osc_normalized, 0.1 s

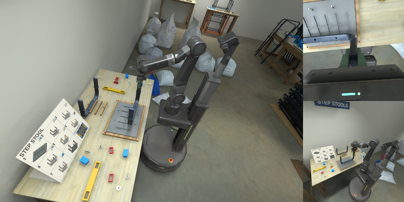R 377 37 274, 0 -3 -100, -1 -100 3, 17. Base. Camera 282 1011 1047, -2 -73 -68, -98 -13 16

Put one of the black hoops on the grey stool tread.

[-0.015, 0.007, -0.030, 0.000, 0.000, 0.000, 1.00, 0.000, 0.000, 0.000]
